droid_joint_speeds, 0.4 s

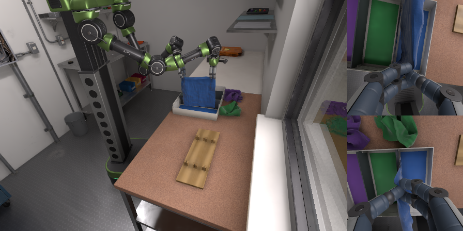R joints -13 50 61 37 -92 120, 725 -9 272, 0 0 -100, -17 -99 0, 0, tips 0 -10 142, 12 -1 144, -12 -2 144. L joints -12 12 121 46 -107 112, 516 41 260, 26 -12 -96, -16 -98 8, 0, tips 0 9 142, 12 2 145, -12 7 141. Torso joints 680. Base. Camera 665 -1181 768, -16 81 -57, 99 15 -6

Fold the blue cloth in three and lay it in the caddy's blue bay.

[0.07, -0.13, 0.02, 0.02, 0.05, -0.12, 1.00, 0.000, 0.000, 0.000, 0.000, 0.000, 0.000, 0.000, 0.000, 0.000, -0.14, 0.06, -0.30, -0.07, 0.02, 0.12, 1.00, 0.000, 0.000, 0.000, 0.000, 0.000, 0.000, 0.000, 0.000, 0.000, 0.000, 0.000, 0.000, 0.000]
